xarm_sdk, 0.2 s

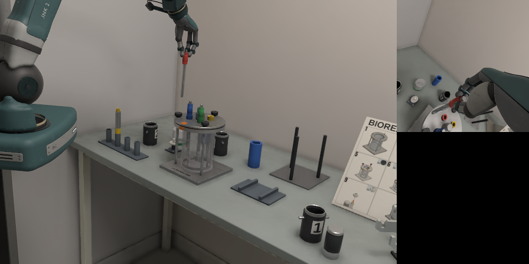R 417 464 402, 0 0 -100, 63 77 0, 9, tips 16 34 124, 23 57 125, 7 58 125. Base. Camera 533 -933 596, -4 95 -32, 100 6 7
arm.set_servo_cartesian([416.9, 463.9, 402.5, 179.9, -0.2, 140.6])
arm.set_gripper_position(78)
arm.move_thumb(15.7, 33.5, 123.8)
arm.move_index(23.3, 56.5, 124.7)
arm.move_middle(6.6, 58.0, 125.1)
base.move(0.0, 0.0, 0.0)

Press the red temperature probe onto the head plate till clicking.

arm.set_servo_cartesian([464.7, 451.7, 406.3, 179.5, 0.1, 136.6])
arm.set_gripper_position(0)
arm.move_thumb(16.8, 51.5, 117.2)
arm.move_index(21.6, 48.1, 121.3)
arm.move_middle(5.9, 48.3, 120.4)
base.move(0.3, 0.0, 0.0)
